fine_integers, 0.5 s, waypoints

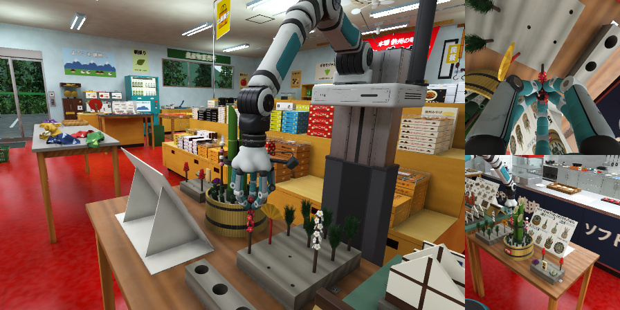R 678 118 931, 0 -1 -100, 89 -45 0, 16, tips 0 -16 145, 15 -5 145, 9 13 145, -10 13 145, -15 -5 145. Base. Camera 1084 580 1190, -58 -78 -22, -80 59 2
67758,11839,93081,26695,16436,-33,1610,0,-1625,14525,1484,-503,14500,921,1274,14534,-952,1309,14515,-1526,-492,14508,0,0,0

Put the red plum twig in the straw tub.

67763,11798,93237,26692,16437,-25,0,0,270,13325,-1147,345,12641,-712,-1014,12614,621,-886,12702,1110,381,12648,4,-17,0
